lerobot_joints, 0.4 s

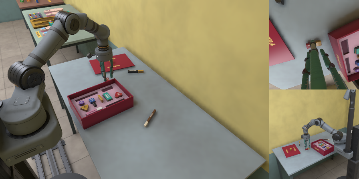R joints -71 47 53 75 -17 62 -11, 526 335 53, 0 0 -100, 32 -95 0, 48. Torso joints 721. Base. Camera 152 -615 755, 41 66 -63, 85 -53 0
{"j1.pos": -71.3, "j2.pos": 47.1, "j3.pos": 53.0, "j4.pos": 74.5, "j5.pos": -16.8, "j6.pos": 61.7, "j7.pos": -10.9, "grip.pos": 37, "t1.pos": 720.6, "forward.pos": 0.0, "left.pos": 0.0, "turn_left.pos": 0.0}

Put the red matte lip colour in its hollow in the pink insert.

{"j1.pos": -71.8, "j2.pos": 47.8, "j3.pos": 54.9, "j4.pos": 75.1, "j5.pos": -15.9, "j6.pos": 58.8, "j7.pos": -10.3, "grip.pos": 37, "t1.pos": 720.6, "forward.pos": 0.0, "left.pos": 0.0, "turn_left.pos": 0.0}
